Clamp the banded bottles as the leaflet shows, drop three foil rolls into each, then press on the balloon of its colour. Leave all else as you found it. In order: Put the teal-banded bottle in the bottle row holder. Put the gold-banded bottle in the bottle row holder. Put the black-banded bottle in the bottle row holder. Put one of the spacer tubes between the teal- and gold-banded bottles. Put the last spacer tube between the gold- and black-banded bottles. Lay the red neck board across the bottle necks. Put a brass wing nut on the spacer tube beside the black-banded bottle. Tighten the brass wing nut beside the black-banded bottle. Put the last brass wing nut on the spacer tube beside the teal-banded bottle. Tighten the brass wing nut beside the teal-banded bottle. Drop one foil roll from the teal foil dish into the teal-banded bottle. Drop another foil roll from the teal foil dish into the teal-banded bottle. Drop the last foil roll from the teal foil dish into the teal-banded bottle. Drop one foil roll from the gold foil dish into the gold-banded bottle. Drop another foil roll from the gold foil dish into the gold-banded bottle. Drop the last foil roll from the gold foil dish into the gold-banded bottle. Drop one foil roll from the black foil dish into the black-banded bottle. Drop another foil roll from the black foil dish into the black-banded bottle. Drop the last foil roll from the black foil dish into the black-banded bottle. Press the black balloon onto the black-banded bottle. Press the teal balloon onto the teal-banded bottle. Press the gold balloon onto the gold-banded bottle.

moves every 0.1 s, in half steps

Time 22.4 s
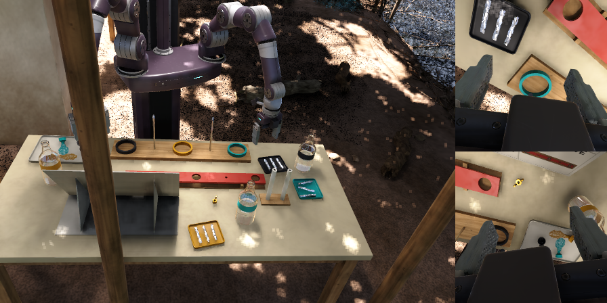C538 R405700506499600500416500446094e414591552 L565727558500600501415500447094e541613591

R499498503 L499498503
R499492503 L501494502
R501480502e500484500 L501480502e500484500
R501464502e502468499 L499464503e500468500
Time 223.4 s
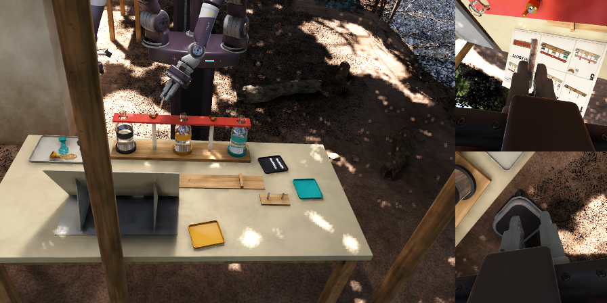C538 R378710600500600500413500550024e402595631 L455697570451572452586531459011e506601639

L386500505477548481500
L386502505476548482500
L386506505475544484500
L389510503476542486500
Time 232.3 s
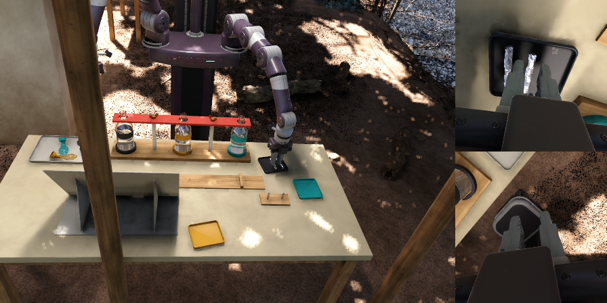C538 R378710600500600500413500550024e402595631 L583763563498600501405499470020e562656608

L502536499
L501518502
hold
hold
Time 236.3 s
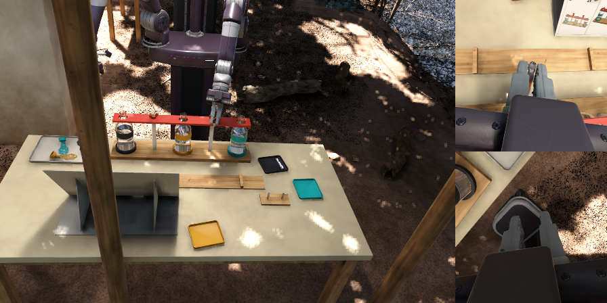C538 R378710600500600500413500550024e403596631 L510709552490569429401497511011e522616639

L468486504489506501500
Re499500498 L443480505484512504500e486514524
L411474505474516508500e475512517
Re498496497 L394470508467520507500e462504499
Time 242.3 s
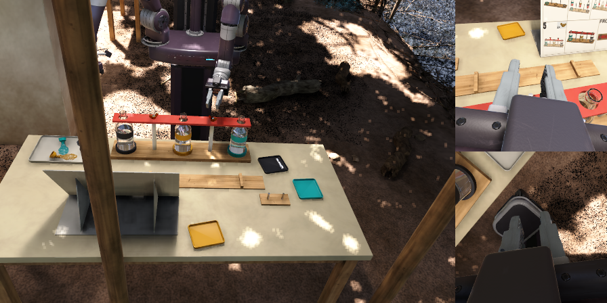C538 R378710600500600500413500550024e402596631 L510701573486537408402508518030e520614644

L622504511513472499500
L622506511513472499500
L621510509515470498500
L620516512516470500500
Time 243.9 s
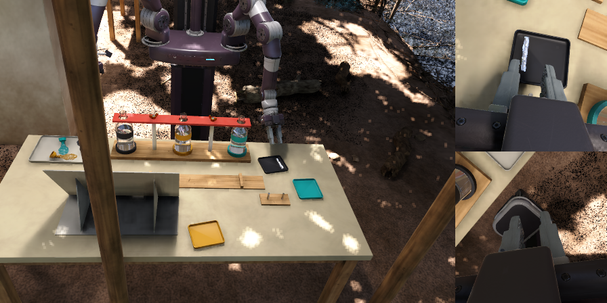C538 R378710600500600500413500550024e403596632 L583750580522570432405500469030e561640633

L513546506505498504500
L505516504
hold
hold
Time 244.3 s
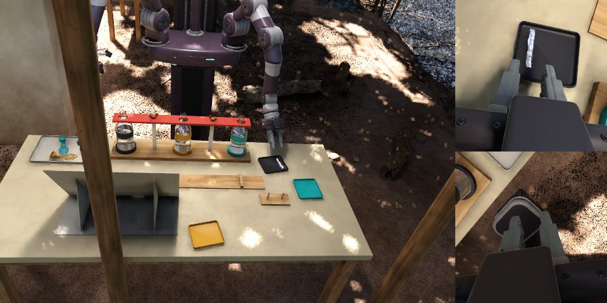C538 R378710600500600500413500550024e403596632 L584754581522571433405499468030e563645632

hold
hold
hold
L498500501
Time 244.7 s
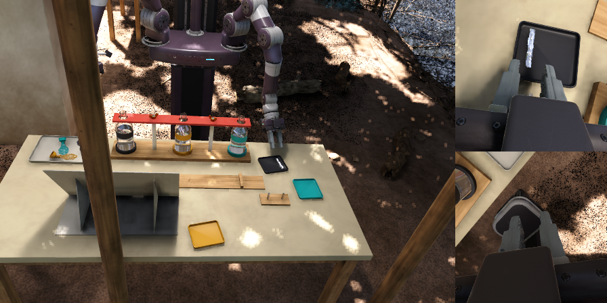C538 R378710600500600500413500550024e403596632 L584754581522571433405499468030e563645632

hold
L500498500
hold
hold
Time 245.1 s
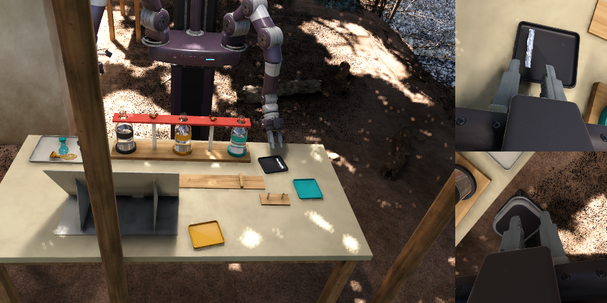C538 R378710600500600500413500550024e403596632 L584754580522571433405499468030e563645632

L507510480502494499495
L513522458502488499500
L515532457
L513536467500496500500
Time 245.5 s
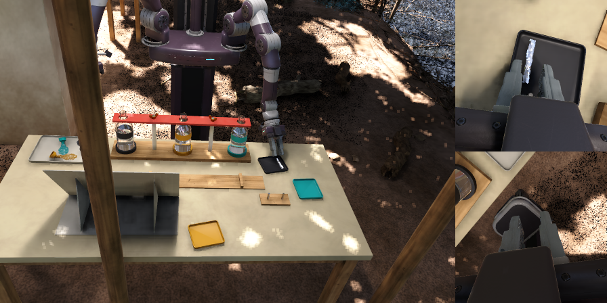C538 R378710600500600500413500550024e403596631 L587760573526571435407500463025e561650628

L509532483
L502526496
L499514503
hold
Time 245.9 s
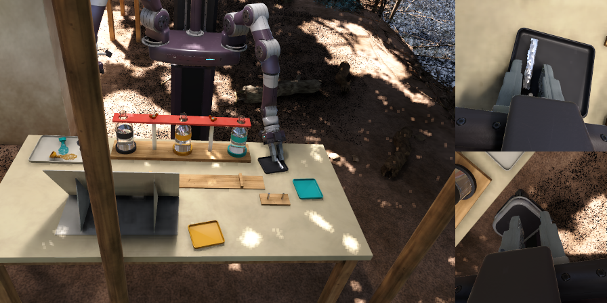C538 R378710600500600500413500550024e403596632 L587764571526571435407500463025e561657627

hold
hold
L501500502500500500484
hold
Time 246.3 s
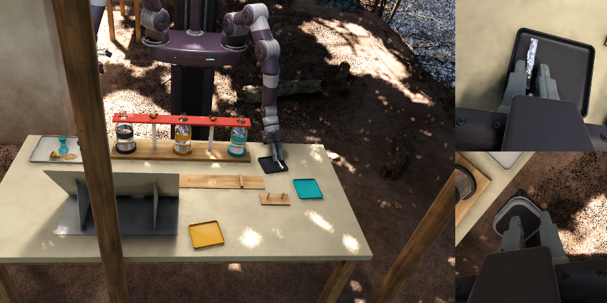C538 R378710600500600500413500550024e403596632 L587764571526571435407500463011e561657627

hold
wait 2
L498498501500500500497
hold
L501498502
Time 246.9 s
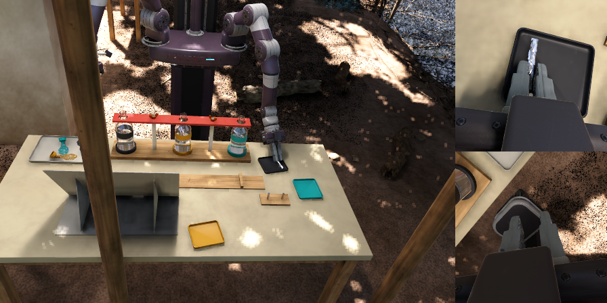C538 R378710600500600500413500550024e403596632 L587764571526572435407500463011e561657627

hold
L501480502498498501500
L499446503
L494416501497492506500
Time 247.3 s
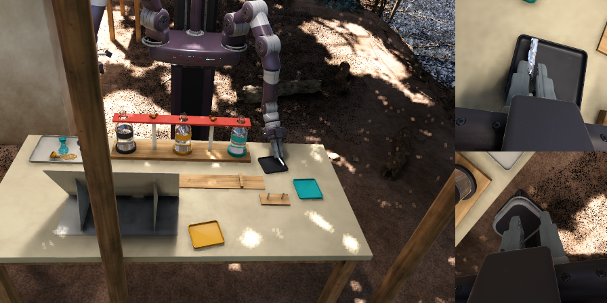C538 R378710600500600500413499550024e403596632 L587757572526571435408499461011e561652627

L486398499496482516500
L470394496495478524500
L454400492493478525500
L437406490494478526500
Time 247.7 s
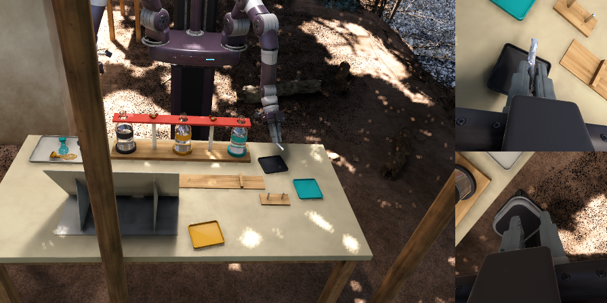C538 R378710600500600500413499550024e403596632 L580736570525573436417483448011e555631629

L425414490494480529500
L417422488494482529500
L410430487496482530500
L404436488497482532500
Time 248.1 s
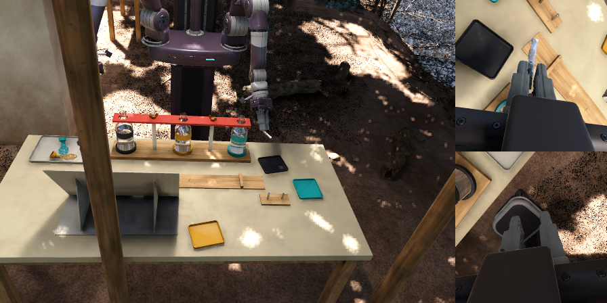C538 R378710600500600500413499550024e403596631 L562720568519575437430465437011e544615632

L397442490497484534500
L393448490496484537500
L391454491497484539500
L389458492499484539500
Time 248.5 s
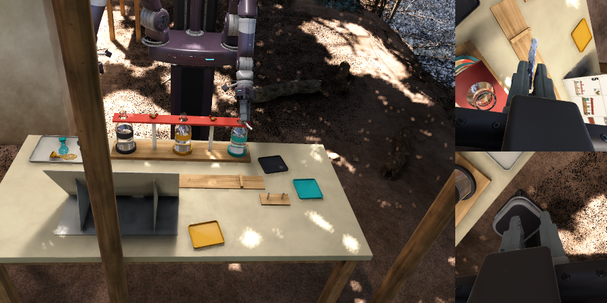C538 R378710600500600500413500550024e403596631 L540709566508577437450448430011e533605636

L388460493501484538500
L386464494504484539500
L383468498506484538500e462486517
L383472500507482537500
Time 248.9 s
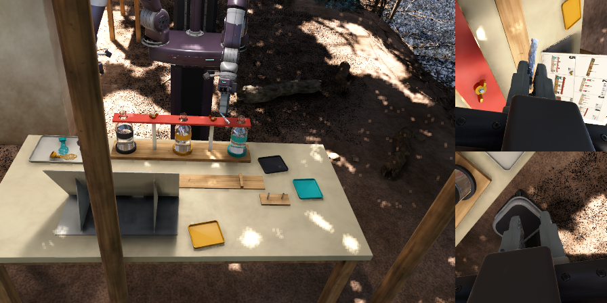C538 R378710600500600500413499550024e403596632 L516703564495579439475440424011e524600640

L381476501509482536500
L378478500511482535500
Re500500500 L377480503513480534500e456490491
L375484507514480533500
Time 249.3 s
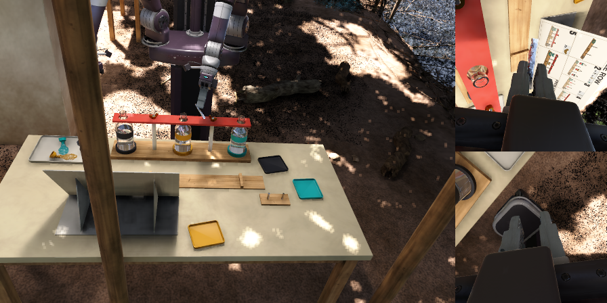C538 R378710600500600500413499550024e403596632 L492699564484582445502444417011e516598640

L376486509514480533500
L376488509516480532500e457518501
Re503506505 L376490509517480530500e456526504
L380494511517478525500e452526500
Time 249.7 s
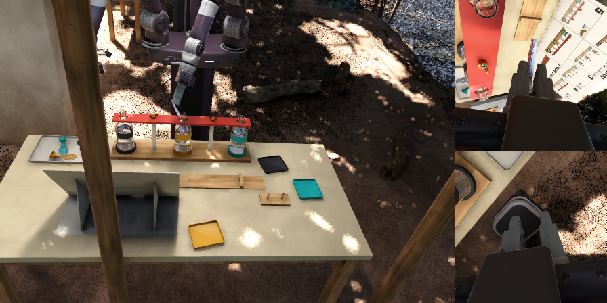C538 R378710600500600500413499550024e404597633 L467697565475584451525457413011e506600638

Re489488485 L377494515518478524500e468514497
L378502517519478526500
L379506514520480528500
L380508516521482532500
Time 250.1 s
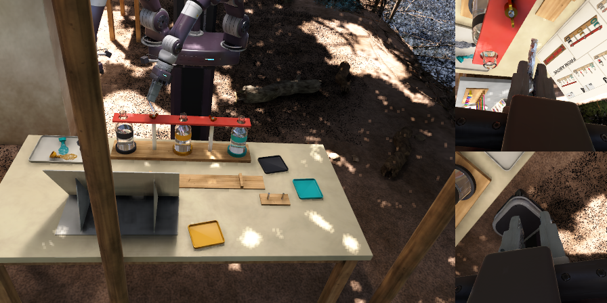C538 R378710600500600501413500550024e402595631 L442698567467585459545476414011e495606636

L378506517519486545500
L386506514513488550500
L402504510502490547500
L432500506497492534500
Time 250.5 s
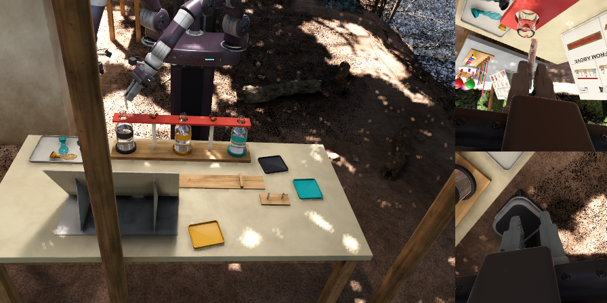C538 R378710600500600500413500550024e402595631 L420700570446574461557498418011e489617636

L468498504
hold
hold
L503498501499500503500
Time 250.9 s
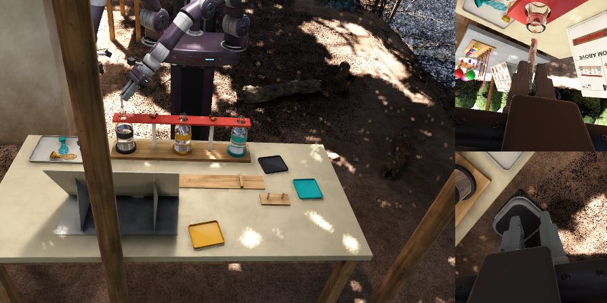C538 R378710600500600500413500550024e402595631 L417700570443572460558500419011e489621638

hold
L502498503
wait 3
L502498503
hold
hold
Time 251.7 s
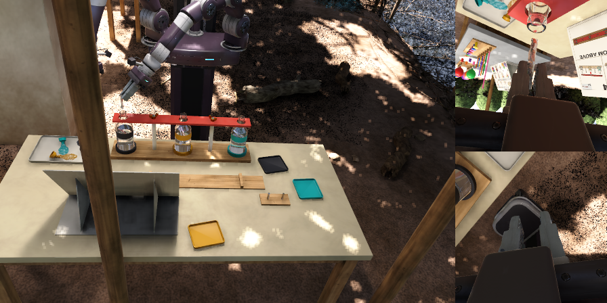C538 R378710600500600500413500550024e402595631 L417700570443571459558500419011e490622638

L504498502
hold
L502500503
L502514503
L501530502
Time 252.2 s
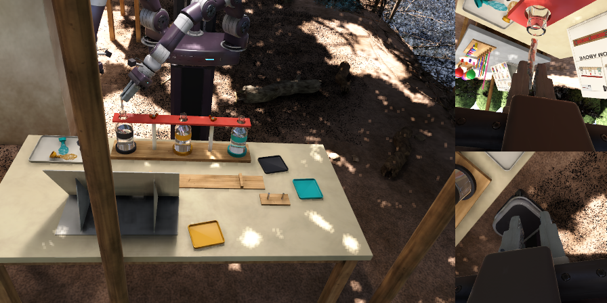C538 R378710600500600500413500550024e402595631 L417702570443571460558500419011e490623638

L503540501
L503536501
L502522503
hold
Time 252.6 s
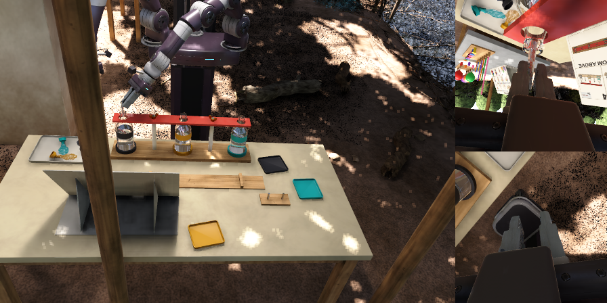C538 R378710600500600500413500550024e402595631 L417709570443571459558500419011e489629637

L502498503
hold
L504498502500500500513
hold
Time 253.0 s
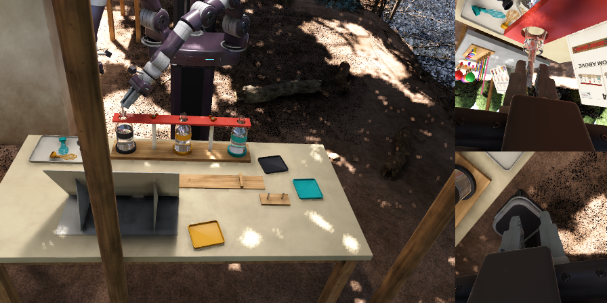C538 R378710600500600500413500550024e402595631 L417709570443571459558500419024e489629637

hold
hold
hold
L501498502
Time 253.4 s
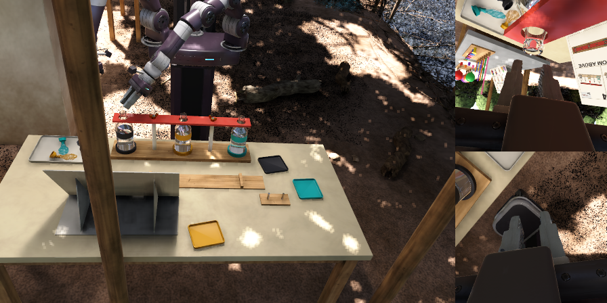C538 R378710600500600500413500550024e402595631 L417709570443571459558500419024e489629637

hold
hold
hold
R500512491498518497522 L516478507495504496500
